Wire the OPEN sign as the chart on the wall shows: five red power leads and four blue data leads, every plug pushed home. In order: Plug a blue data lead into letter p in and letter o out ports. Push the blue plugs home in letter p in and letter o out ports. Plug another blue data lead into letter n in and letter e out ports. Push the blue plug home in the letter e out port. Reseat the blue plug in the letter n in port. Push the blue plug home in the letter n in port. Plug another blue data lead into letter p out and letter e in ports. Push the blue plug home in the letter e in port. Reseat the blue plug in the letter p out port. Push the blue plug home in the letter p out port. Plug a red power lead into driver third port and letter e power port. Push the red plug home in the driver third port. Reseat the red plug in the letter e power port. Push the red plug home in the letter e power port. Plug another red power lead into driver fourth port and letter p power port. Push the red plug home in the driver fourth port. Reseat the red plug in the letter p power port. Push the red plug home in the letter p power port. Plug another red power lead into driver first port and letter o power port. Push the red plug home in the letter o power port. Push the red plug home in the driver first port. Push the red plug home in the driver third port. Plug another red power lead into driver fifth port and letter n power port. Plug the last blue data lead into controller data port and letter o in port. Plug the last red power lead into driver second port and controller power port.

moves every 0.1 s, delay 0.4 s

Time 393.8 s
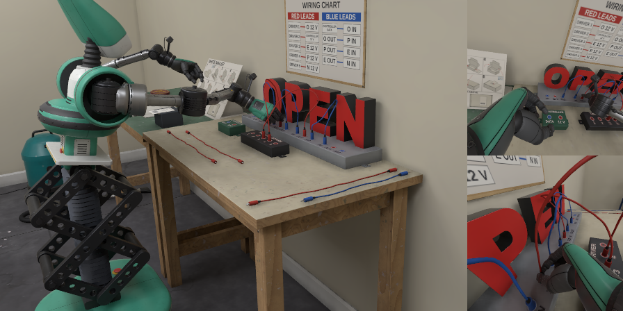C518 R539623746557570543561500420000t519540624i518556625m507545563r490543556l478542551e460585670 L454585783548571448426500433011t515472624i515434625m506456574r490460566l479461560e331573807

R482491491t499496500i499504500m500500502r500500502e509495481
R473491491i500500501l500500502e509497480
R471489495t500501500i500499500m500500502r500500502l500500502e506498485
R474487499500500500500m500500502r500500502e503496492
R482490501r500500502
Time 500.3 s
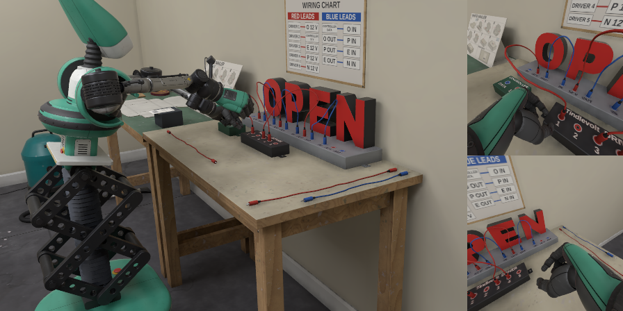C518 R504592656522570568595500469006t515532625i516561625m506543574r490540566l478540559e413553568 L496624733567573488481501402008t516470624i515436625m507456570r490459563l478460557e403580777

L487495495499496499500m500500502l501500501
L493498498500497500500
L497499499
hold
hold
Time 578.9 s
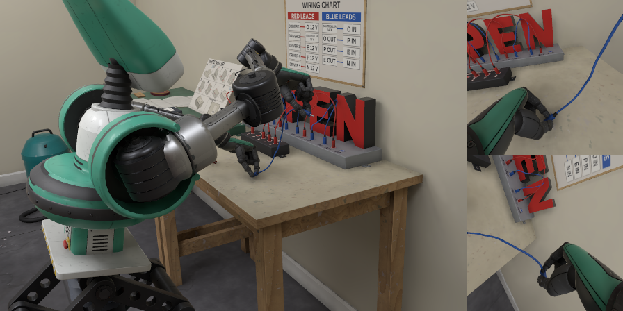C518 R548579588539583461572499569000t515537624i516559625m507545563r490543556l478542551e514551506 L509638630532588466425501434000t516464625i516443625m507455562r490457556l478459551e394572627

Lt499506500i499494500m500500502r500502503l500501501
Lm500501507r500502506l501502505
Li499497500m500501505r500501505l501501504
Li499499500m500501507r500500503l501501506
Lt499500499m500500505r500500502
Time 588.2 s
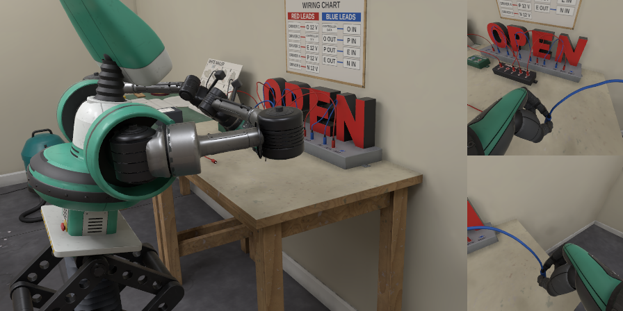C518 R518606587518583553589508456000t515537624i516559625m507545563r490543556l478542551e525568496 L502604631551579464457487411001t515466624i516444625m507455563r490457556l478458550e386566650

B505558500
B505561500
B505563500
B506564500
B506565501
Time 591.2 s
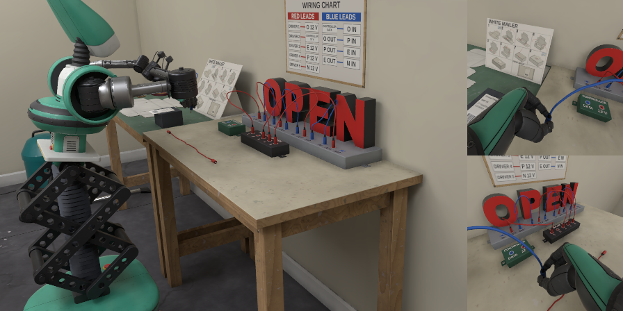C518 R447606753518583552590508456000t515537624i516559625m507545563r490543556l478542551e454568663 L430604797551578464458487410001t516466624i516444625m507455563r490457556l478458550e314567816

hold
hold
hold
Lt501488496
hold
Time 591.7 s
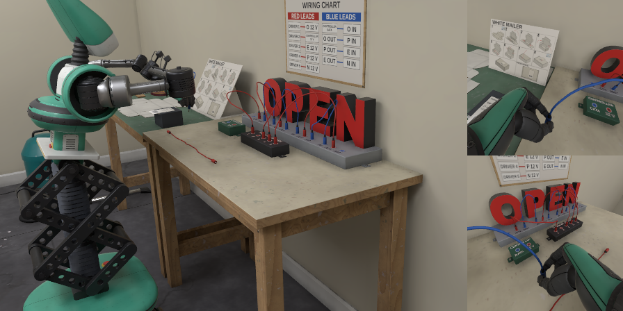C518 R445606758518583553590508456000t515537624i516559625m507545563r490543556l478542551e451568669 L428604802551578465458487410001t516466624i516444625m507455563r490457556l478458550e312567823

hold
L502499500
R503500502500501499500 L511499504500502499500
R507501504 L522498509501504498500
R512502507501502498500 L534498514501506496500
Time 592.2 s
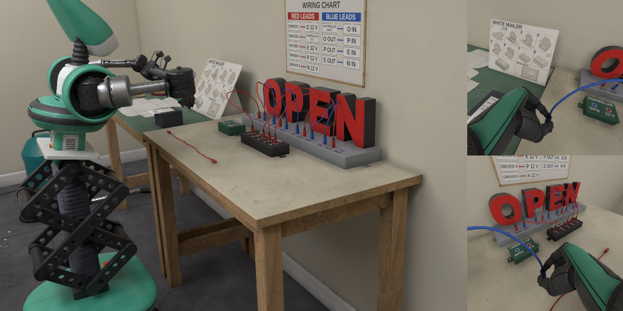C518 R445606758518583553590508456000t515537624i516559625m507545563r490543556l478542551e451568669 L428604802551578465458487410001t516466624i516444625m507455563r490457556l478458550e312567823

R516502508501504498500 L543498516501507495500
R516502508501504498500 L548498516501507495500
R516502509501503497500 L549498515501507495500e539492500
R517503510501503497500 L549499512501506495500
R517502510501504497500 L549500511502506495500
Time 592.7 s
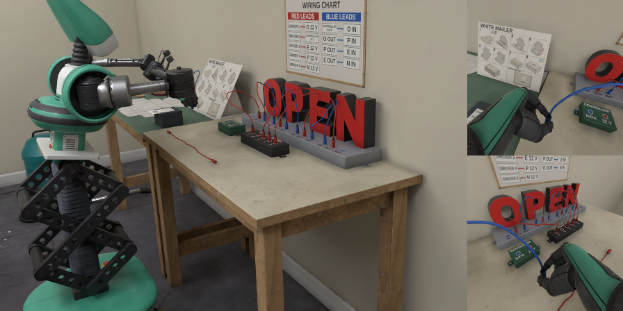C518 R449606760521582553589507454000t515537624i516559625m507545563r490543556l478542551e451569670 L440603806551577462451490413001t516466624i516444625m507455563r490457556l478458550e318565824

R518503509500504497500e497498509 L550503508502506495500
R519503510500504497500 L551502506501506495500
R520502511501504497500 L550504503501505496500
R520503511501505496500 L550506500501505496500
R522503512501505496500 L550507495501504496500e547510478
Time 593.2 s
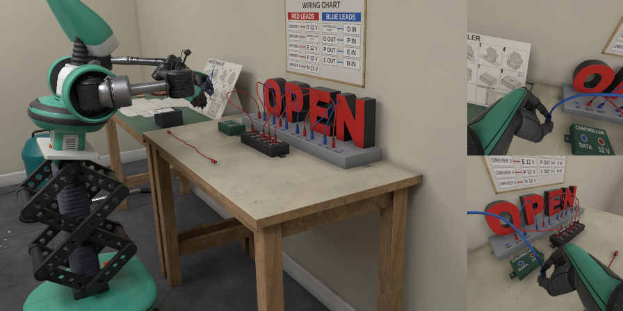C518 R459608765529581552585503448000t515537624i516559625m507545563r490543556l478542551e450570674 L467603812551574456439495421001t516466624i516444625m507455563r490457556l478458550e340563823

R522503513502505496500 L548508492501503496500e546513474
R518503510501504497500 L538508491501502497500e537513475
R513501507501503498500 L526506491501501498500
R507500505501502498500 L515503493
R504500502 L507503496
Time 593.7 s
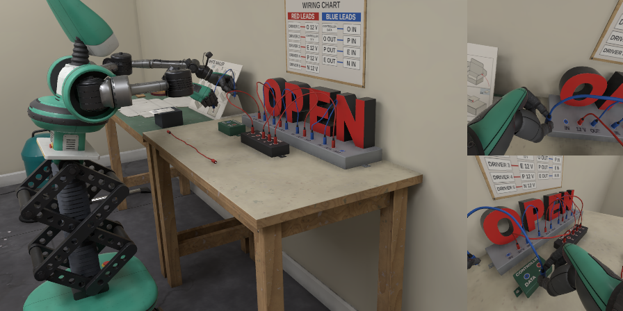C518 R471610772538578550580499441000t515537624i516559625m507545563r490543556l478542551e448570680 L494606811551571451431500428001t516466624i516444625m507455563r490457556l478458550e365567814

R502500501 L503501499
hold
hold
Lt500488496
R500500501 L501500499
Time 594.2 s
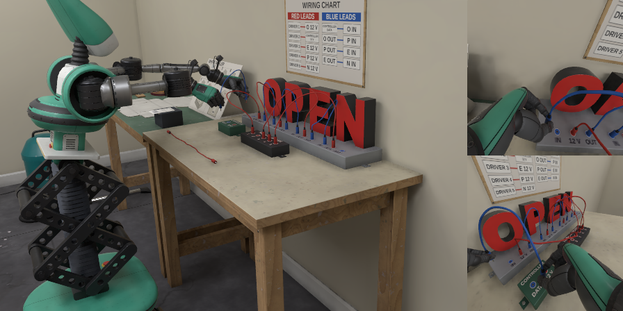C518 R477610775543576549578497437000t515537624i516559625m507545563r490543556l478542551e446571684 L504609808552570451429502429001t516466624i516444625m507455563r490457556l478458550e378572804

R505505506 L507505493500501500500
R511512512 L514512486
R515521516e492508515 L518521482
R514526516500500500500e491510516 L517526483
R509523510e493511512 L512523489
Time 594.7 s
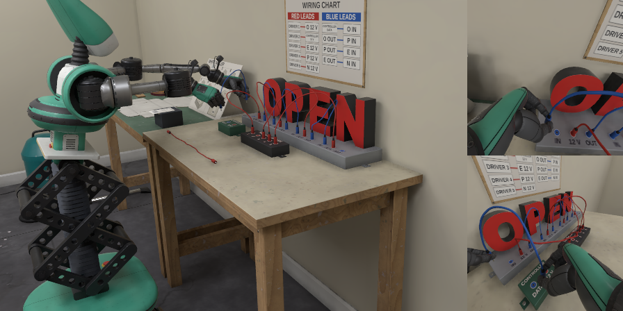C518 R477611775543576549578497437000t515537624i516559625m507545563r490543556l478542551e446571684 L505609807552570451430503429001t515466624i516444625m507455563r490457556l478458550e378572804

R504517505500500500500e496509506 L505516495500500500500
R501510501 L501508498
R499505500 L500505499
hold
hold
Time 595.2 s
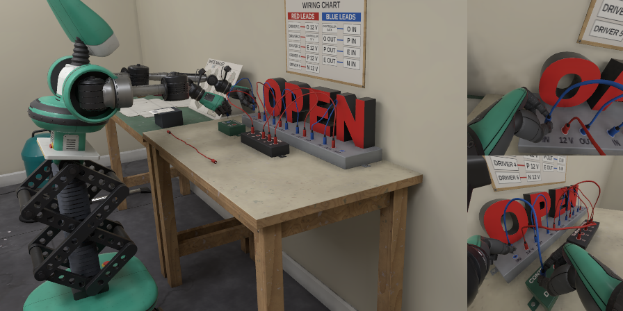C518 R484622782543576549578497437000t515537624i516559625m507545563r490543556l478542551e442576691 L513621800551570450429502430001t514466624i516444625m507455563r490457556l478458550e387579794

R500500499 L500500500
hold
hold
R501500500498500500500 L499500501498499502500t502488496
R502502500496500500500 L499502501497499504500
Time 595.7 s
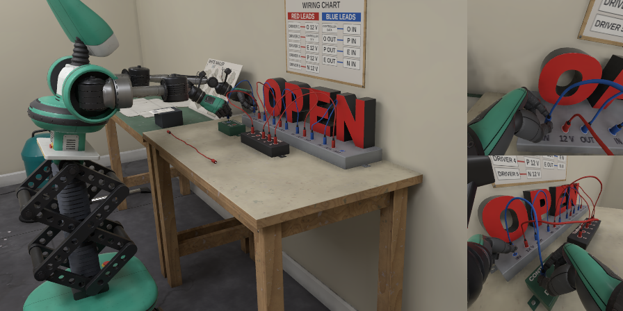C518 R484624782542576549578497437000t515537624i516559625m507545563r490543556l478542551e442578692 L513622800551570450429502430001t514466624i516444625m507455563r490457556l478458550e388581792

R502503500497500500500 L499504500498500503500
R500504500 L500505499
R500505499 L500504500
R500505499 L500503500
L500503500
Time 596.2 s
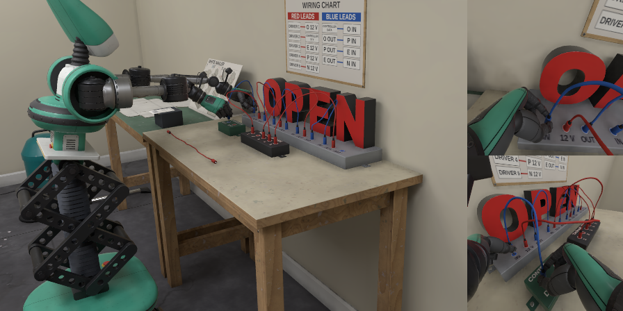C518 R485625782542578546578495437000t515537624i516559625m507545563r490543556l478542551e441578693 L513623800549571449429498429001t514466624i516444625m507455563r490457556l478458550e389581791

hold
hold
R500504500t499511496i502488496 L500504499
R500506500 L500505499
R500508500 L500507500
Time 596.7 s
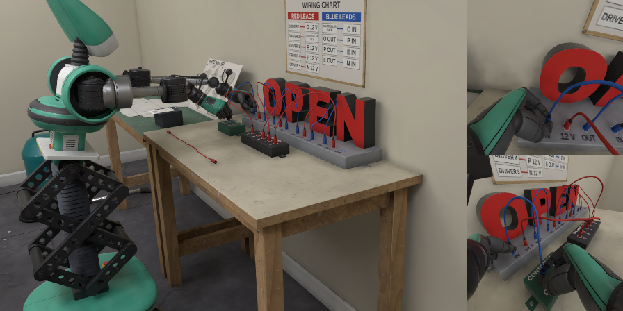C518 R485626782543578546578495437000t517537624i516559625m507545563r490543556l478542551e441579693 L513625800549570448429497430001t515466624i516444625m507455563r490457556l478458550e389582789

R500508500 L500509500
R500507500
hold
hold
hold
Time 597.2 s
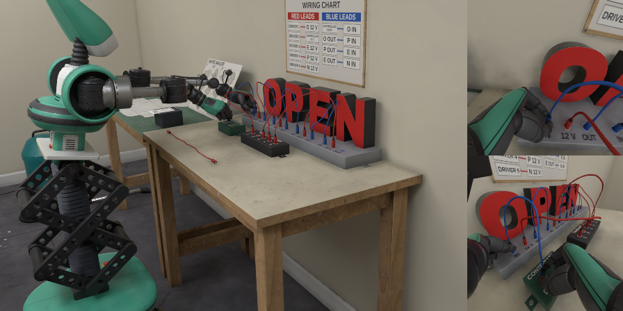C518 R484627782543578546577495437000t517537624i516559625m507545563r490543556l478542551e441579693 L512626800549570448429498429001t516466624i516444625m507455563r490457556l478458550e389582789

hold
hold
R501505501t498514495i502484494 Lt501485495i503516493l500500501
Rt500524490i505475488m500500501 Lt503475490i505525487m500500501r499500501
R500505501t500528487i506471485 Lt503470487i506529484
Rt500529486i506470484 Lt503469486i506529484
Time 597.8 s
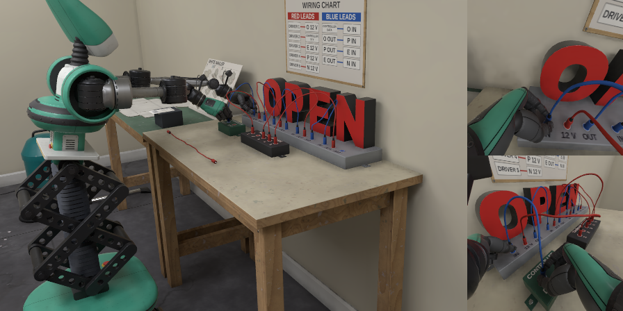C518 R484628782543578546577495437000t517537623i516559625m507545563r490543556l478542551e441580693 L512626800549570448429498429001t516466624i516444625m507455563r490457556l478458550e389583789

Lm500500499r500500499
Rm500500499
hold
hold
R501505501 L501505500
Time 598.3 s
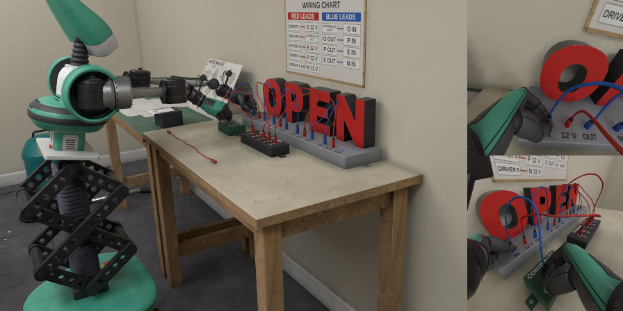C518 R484628782543578546577495437000t517538623i516558625m507545563r490543556l478542551e441580693 L512626800549570448429498429001t516466624i516445625m507455564r489457557l478458551e389583789

R501506501 L501507500
R501508501 L501508499
R501511501 L501510500
R501512501 L501512500
R501513500 L501514500
R501513500 L501514500
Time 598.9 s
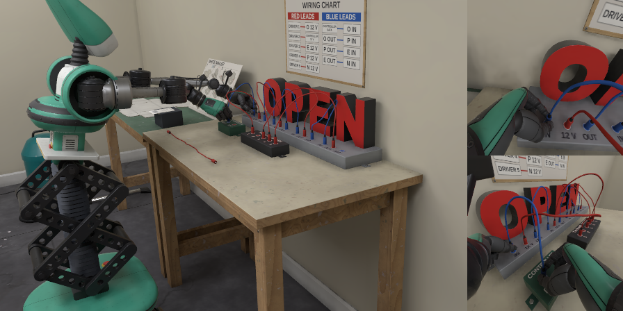C518 R484628782543578546577495437000t517539623i517558625m507545563r490543556l478542551e440580694 L513626800549570448429498429001t516465624i516445625m507455563r490457556l478458551e390583788

R502511501
hold
hold
R501506500t500521491i504476489 L500505500t501477491i505523489
R500502500t500507497i501492497 L500502500t500492497i501508497
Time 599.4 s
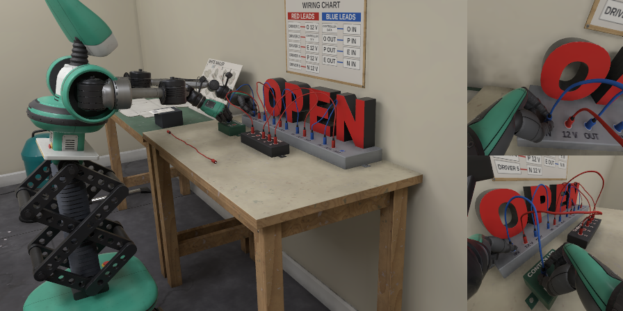C518 R484629782543577546577494437000t517539623i517558625m507545563r490543556l478542551e440581694 L513628800549570448429498429001t517466624i516445624m507455563r490457556l478458551e390584786

R500501500t500499500i500501500 L500501500t500501500i500499500
R500500500t500499500 L499500500
Rt500499500i500501500 L499499500t501501500i500498500
R499499500t500499500i500502500 Lt500502500i500498500
R496497496t500499500e502494497 L496496503t500503500i499497500
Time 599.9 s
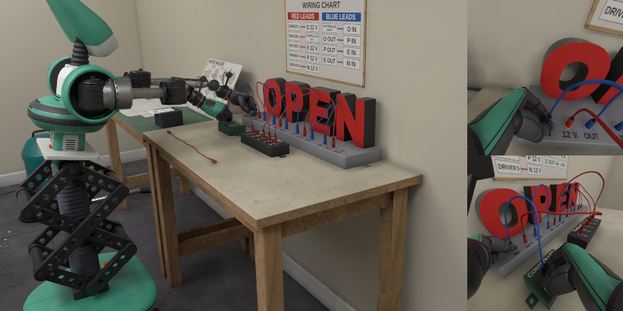C518 R484629782543578546577495437000t517538623i516559625m507545563r490543556l478542551e440581694 L513628800549570448429497430002t516467624i516445625m507455563r490457556l478458551e390584788

R493494491t500499500 L491493507
R487488487 L485488512t500501500i500497500m500501503r500502502l500501502
R481484486t500497500m500499502r500499502l500499501 L480485514t499500500i500497500m500501504r500501504l500501503e478486530
R480480487t499496500i499500500m500499506r500499504 L479481513m499501508r500503504l501502505
R482479490t499496501i499501500l501498505 L481479510i499498500r500501506l501501503
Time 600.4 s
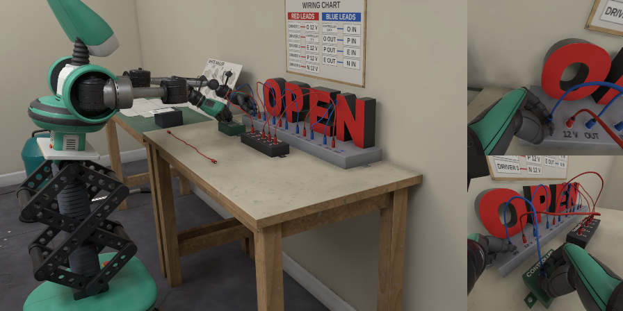C518 R483628781542578546578495437003t517535623i516562625m507545563r490543556l478542551e441580693 L512626801549571448429497429007t517470624i516441625m507455563r490457556l478458551e388583790

R488485494t499497501m499500505r500499506l501499504 L488485506r500500504l501502503
R495493497 L494493502t499500500m500500502r500500504l501501503
R499498499m500500502r500499505l500500502 L498499500m500500502
Rm500500502r500500502 Lm500500502r500500502
Rm500500502r500500502l500500502 Lm500500502l500500501
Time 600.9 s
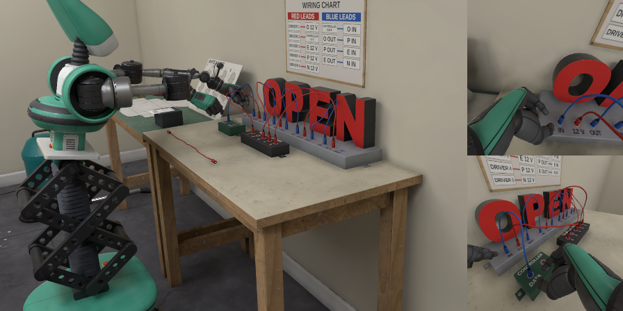C518 R474619775542578546578495437007t516531624i516563625m507544568r490541560l478540554e445575687 L502617807549571449429498429009t516471624i515437625m506456570r490460562l478460556e378576804

Rm500500502 Lm500500502r500500501l500500501
R499500500m500500502l500500502
Rm500500502
Rm500500502
R499501500 L500501500
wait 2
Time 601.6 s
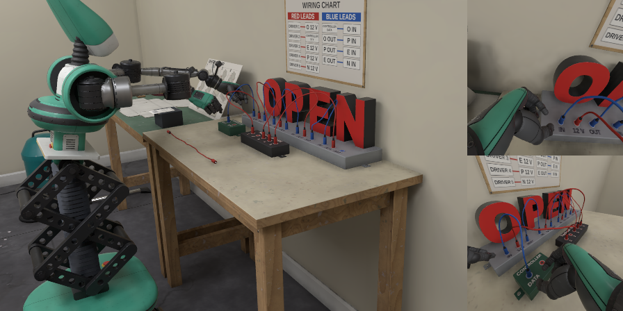C518 R473618775542578546578495437009t516530624i515564625m507543572r490540566l478540559e445574686 L501616808549571449429497429009t515471624i515436625m506457574r490460566l478461559e376575806

hold
R492498491498498500500t500498500i500502500 L490497501502500501500t500501500i500498500
R485496480495496501500e507492486 L478494502504501503500
R480493469491493502500e511488476 L464490502508502506500
R478493461489491502500e512488470 L455489500512502509500
R483494457488490502500e511489466 L453491498514503510500
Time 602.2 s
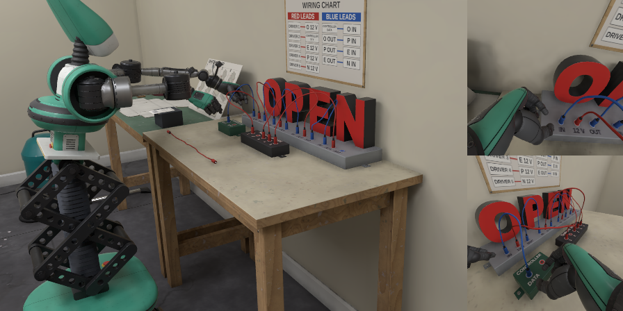C518 R473618774542578546578494437009t516530624i515564625m507543574r490540566l478540559e445575686 L501617808548571449429497430009t515471624i515436625m506457574r490460566l478461559e376575806

R489495458487490502500e509489466 L455493495514503511500
R495496461488491502500e507490467 L457495493514503511500
R498497463488492503500e505491468 L460497492514503511500
R501497465488492503500e503490468 L462498491515503512500
R503497467489491502500 L464499489515503512500
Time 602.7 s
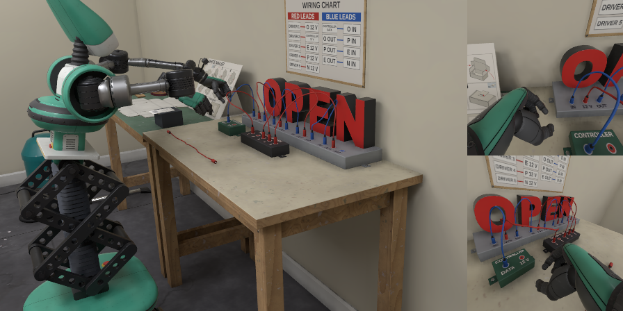C518 R462615755533587537587487452012t515528624i516565625m507543574r490540566l478540559e450569673 L479612809537585463427502432011t515472624i515435625m506456574r490460566l478461559e361564816

R505498468489491502500 L466500487515503512500
R506499469489492502500 L467501487515503512500
R507499470490492502500 L468502486514503511500e495485497
R508499472490492502500 L469503486514503511500
R508499472489492502500 L469503484515503512500
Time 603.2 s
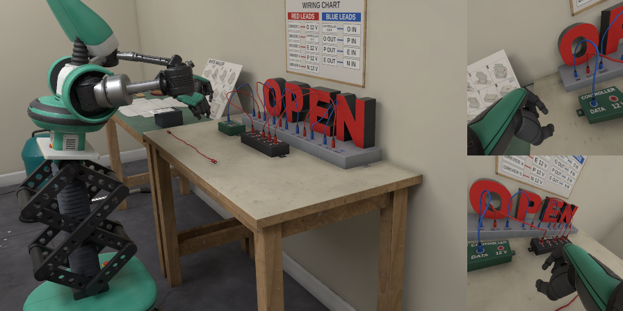C518 R461614736525594523594483470012t515528624i516565625m507543574r490540566l478540559e452564655 L458612805518598488424506436011t515472624i515435625m506456574r490460566l478461559e349556820

R507501473489491502500 L470506483515503512500
R507501474489491501500 L472507483515503512500
R508501474489491502500e492496475 L473508483515503512500e515489492
R508502475489491502500 L473510482515503511500e519487488
R507503476488491502500 L474512482515503511500e523491487
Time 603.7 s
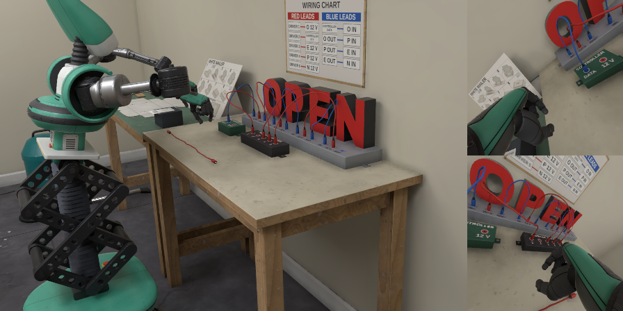C518 R465614719519598507598482489012t515528624i516565625m507543574r490540566l478540559e450562637 L440613799499599515419508442011t515472624i515435625m506456574r490460566l478461559e346550819

R507504476487490502500 L476515482515502512500
R508505478487490502500 L478519483515502512500
R508506481487489502500 L481524485514503511500
R506507484487489502500 L485526487513502509500
R504507489489491502500 L491523492510501507500
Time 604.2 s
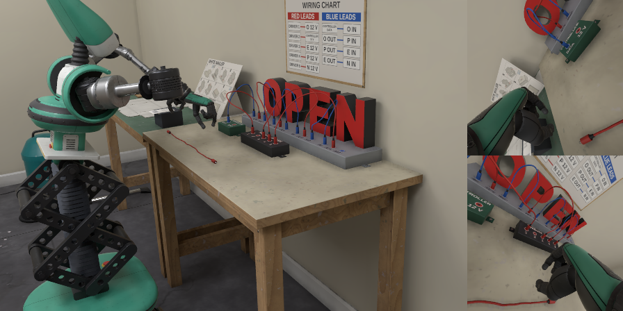C518 R468615705515598489598486510012t515528624i516565625m507543574r490540566l478540559e446561624 L425618790482589542415507448011t515472624i515435625m506456574r490460566l478461559e354545814

R503506493492494502500 L496518496507501505500e521507487
R501503497495496501500 L498512498504501503500e512503492
R500501499 L499506499
hold
L500501500
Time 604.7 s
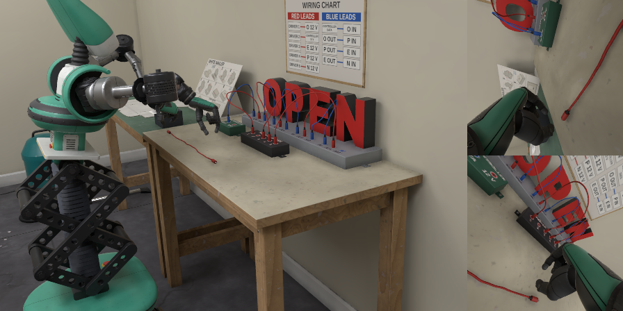C518 R472619695515594470595495531012t515528624i516565625m507543574r490540566l478540559e443562617 L416630785470573562412505452011t515472624i515435625m506456574r490460566l478461559e371548805

R500500500499500500500
hold
R500500500500500500500
L500501499
L501507498
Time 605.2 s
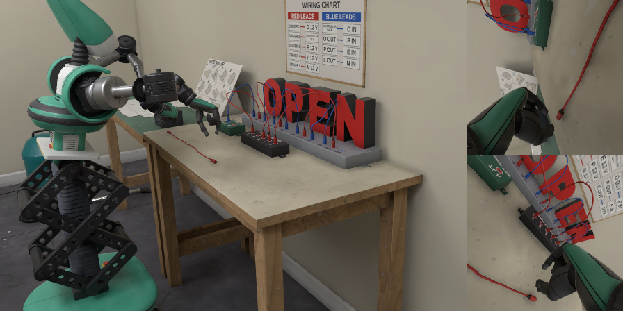C518 R472620695515593468594496534012t515528624i516565625m507543574r490540566l478540559e443563617 L416633785470571564412504453011t515472624i515435625m506456574r490460566l478461559e375550803

L502515498501501501500
L502516499
L501513500500500500500
L500509500
L499505500
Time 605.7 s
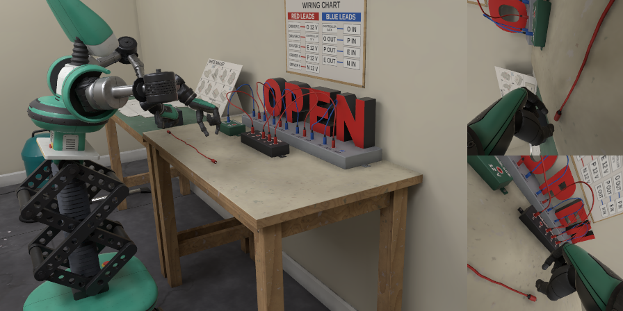C518 R472620695515593467594496534012t515528624i516565625m507543574r490540566l478540559e443563617 L416635784470571564412504453011t515472624i515435625m506456574r490460566l478461559e375551803

hold
Lt502500501
Lt502497500i500503500
Lt502492498i501508498m500500497r500500498l500499498
Lt503486496i502513496r500500497l501500497
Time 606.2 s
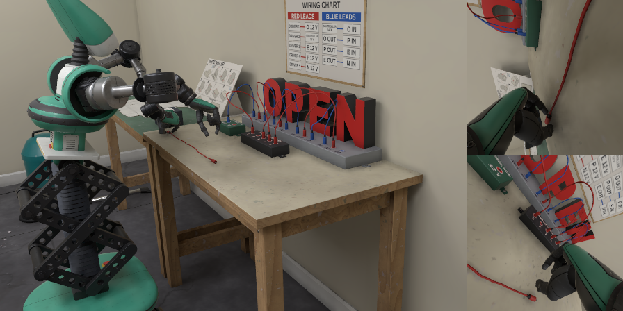C518 R472620695515593467594496534012t515528624i516565625m507543574r490540566l478540559e443563617 L417640784470570564412504453010t513471624i515435625m506456574r490460566l478461559e378555801

Li502512496m500500497l501499497
Li501508498m500500497r500500497l501499497
Lm500500497r500500497
Lm500500497l500500498
Lt502492498i502508497m500500497r500500497l500500498
Li501509497m500500497l500500498
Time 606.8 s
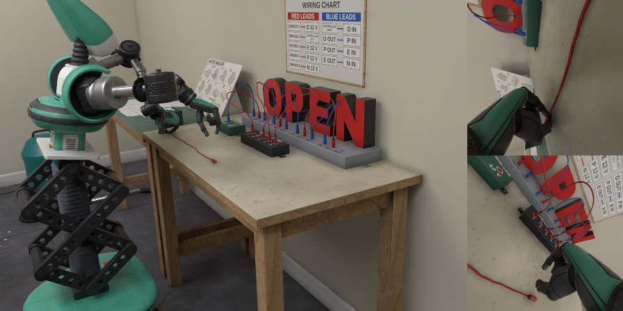C518 R472620695515593467594496534012t515528624i516565625m507543574r490540566l478540559e443563617 L417640784470570564412504453000t514464622i516441623m506456571r490460563l479460556e378555801

L500502500
Lt501491498m500500497r500499498l500499498
hold
hold
L500495500t502490497i501509497m500499499r500499499l500499499
L502487499e496490501
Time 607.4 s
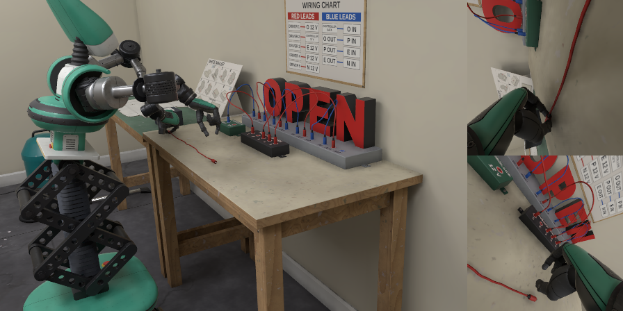C518 R472620695515593467594496534012t515528624i516565625m507543574r490540566l478540559e443563617 L417640784470570564412504453000t514464623i516442624m507456566r490460559l479460553e378555801

L507471498498501499500t502492498i501508498m500499499e491481501
L511458496496501499500t501497499i500504499r499499499e484475504
L513452494494501499500t501498500i500503500m500500501r499499500l501500501e480476507
L514452494493502498500l501501501e480478505
L515453495493502497500i501504499m500500502r500500501
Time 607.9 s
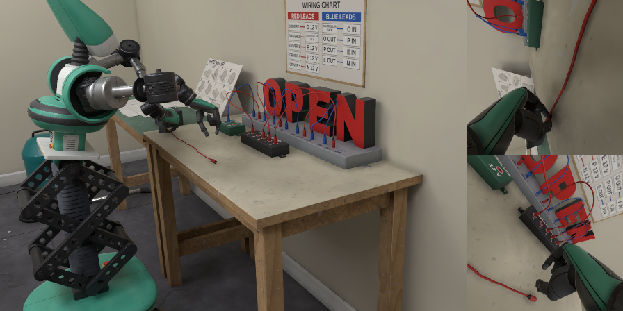C518 R472620695515593467594496534012t515528624i516565625m507543574r490540566l478540559e443563617 L417638784470571564412504453000t514463623i516441624m507455563r490458557l478458551e378553801

L516453495493502498500t501495499i501505499l500501501
L517453495492502498500t500495499r500500501
R500499500 L517454495492502497500e486487501
L517454495492502497500i501506498e488487499
L518454494492502497500t500494498e491488498
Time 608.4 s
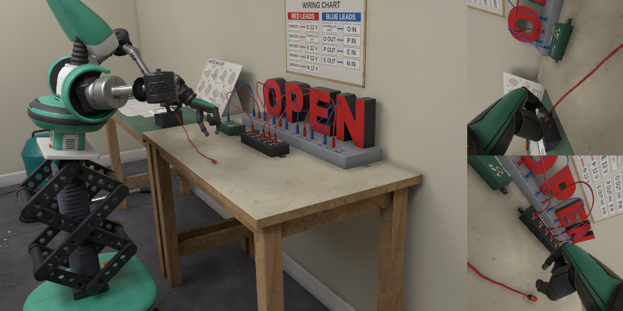C518 R472620695515593467594496534012t515528624i516565625m507543574r490540566l478540559e443562617 L425614781474578557410502456001t515464624i516441625m507455564r490457557l479459552e368541804

L518454494492502497500
L518454494493502497500
L518455494493502497500
L518454494493502497500e501490491
L516453494494502497500e502488489
